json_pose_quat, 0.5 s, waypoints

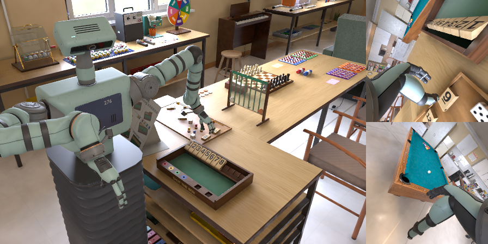R 433 -173 382, 0 0 -100, 100 0 0, 81, tips 13 -10 103, 20 89 104, 5 90 105. L 49 638 78, -1 24 -97, -100 -7 0, 37, tips 13 -15 104, 20 -64 105, 5 -64 105. Base. Camera 1020 -470 973, -63 60 -50, 68 73 1
{"right": {"position": [0.433, -0.173, 0.382], "rotation": [0.001, -0.707, -0.707, 0.001], "gripper": 0.081, "thumb": [0.013, -0.010, 0.103], "index": [0.020, 0.089, 0.104], "middle": [0.005, 0.090, 0.105]}, "left": {"position": [0.049, 0.638, 0.078], "rotation": [0.083, -0.727, 0.676, 0.086], "gripper": 0.037, "thumb": [0.013, -0.015, 0.104], "index": [0.020, -0.064, 0.105], "middle": [0.005, -0.064, 0.105]}, "base": [0.000, 0.000, 0.000]}

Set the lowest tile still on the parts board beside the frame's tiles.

{"right": {"position": [0.434, -0.173, 0.382], "rotation": [0.001, -0.707, -0.707, 0.002]}, "left": {"position": [0.030, 0.636, 0.042], "rotation": [0.058, -0.732, 0.676, 0.066], "thumb": [0.013, -0.014, 0.104], "index": [0.020, -0.063, 0.105]}}
